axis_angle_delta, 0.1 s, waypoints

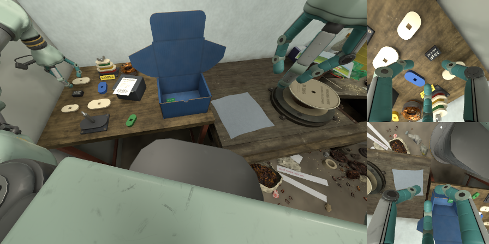R 341 -149 328, 0 0 -100, 0 100 0, 34, tips 0 -25 146, 22 13 147, -22 13 147. L 452 644 99, 0 2 -100, -12 99 2, 65, tips 0 41 147, 35 -20 147, -35 -20 146. Base. Camera 92 16 484, 52 11 -85, 21 -98 0

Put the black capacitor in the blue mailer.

right position: 0.1 0.0 0.0; rotation: 0.83 -0.56 0.03 0.1; gripper: 3.5; thumb: 0.0 0.0 0.0; index: 0.0 0.0 0.0; middle: 0.0 0.0 0.0
left position: -0.7 2.0 -1.5; rotation: -0.08 -0.03 1.00 7.3; thumb: 0.0 0.0 0.0; index: 0.0 0.0 0.0; middle: 0.0 0.0 0.0
base: 0.0 0.0 0.0
